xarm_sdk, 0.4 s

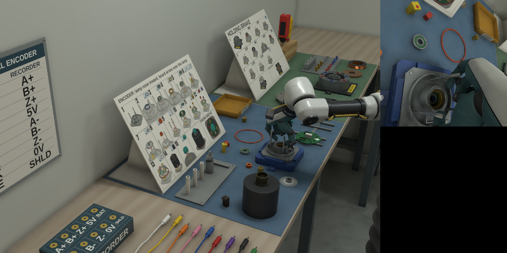R 299 -459 55, -25 2 -97, 50 -85 -15, 24, tips 16 20 107, 17 74 108, 6 44 71, -10 41 63, -22 40 55. Base. Camera 627 846 797, -3 -89 -46, -100 3 0
arm.set_servo_cartesian([299.4, -459.4, 54.6, -171.1, 11.9, 32.0])
arm.set_gripper_position(213)
arm.move_thumb(16.2, 19.7, 106.7)
arm.move_index(16.7, 73.7, 108.1)
arm.move_middle(6.3, 43.8, 70.6)
arm.move_ring(-10.0, 40.5, 62.6)
arm.move_little(-21.9, 39.9, 55.4)
base.move(0.0, 0.0, 0.0)

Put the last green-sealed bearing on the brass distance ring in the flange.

arm.set_servo_cartesian([299.5, -459.5, 87.6, -171.1, 11.9, 32.0])
arm.set_gripper_position(206)
arm.move_thumb(15.8, 20.2, 106.7)
arm.move_index(16.3, 74.1, 108.3)
arm.move_middle(6.3, 43.6, 74.1)
arm.move_ring(-10.0, 40.6, 65.5)
arm.move_little(-20.9, 38.9, 59.5)
base.move(0.1, 0.0, 0.0)
